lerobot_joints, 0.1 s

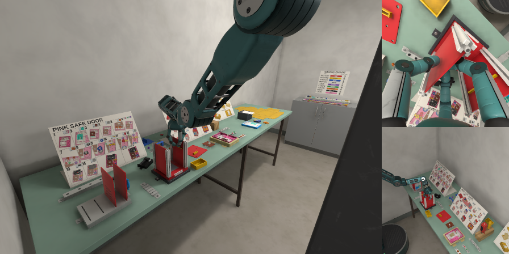R joints 10 37 55 -37 -76 -109, 592 -157 151, 3 0 -100, -23 97 -1, 13, tips 0 -20 152, 8 4 149, -14 8 152. Torso joints 822. Base. Camera -96 319 559, 72 -60 -35, -63 -77 1
{"j1.pos": 10.1, "j2.pos": 37.1, "j3.pos": 55.2, "j4.pos": -37.3, "j5.pos": -75.6, "j6.pos": -108.9, "grip.pos": 9, "thumb_x.pos": 0.0, "thumb_y.pos": -19.8, "thumb_z.pos": 152.0, "index_x.pos": 7.8, "index_y.pos": 4.5, "index_z.pos": 149.4, "middle_x.pos": -13.9, "middle_y.pos": 8.0, "middle_z.pos": 152.0, "t1.pos": 822.1, "forward.pos": 0.0, "left.pos": 0.0, "turn_left.pos": 0.0}

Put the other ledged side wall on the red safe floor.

{"j1.pos": 10.1, "j2.pos": 37.1, "j3.pos": 55.1, "j4.pos": -37.3, "j5.pos": -75.5, "j6.pos": -108.9, "grip.pos": 14, "thumb_x.pos": 0.0, "thumb_y.pos": -18.8, "thumb_z.pos": 153.0, "index_x.pos": 15.8, "index_y.pos": 8.5, "index_z.pos": 152.4, "middle_x.pos": -15.4, "middle_y.pos": 9.6, "middle_z.pos": 152.1, "t1.pos": 822.1, "forward.pos": 0.0, "left.pos": 0.0, "turn_left.pos": 0.0}
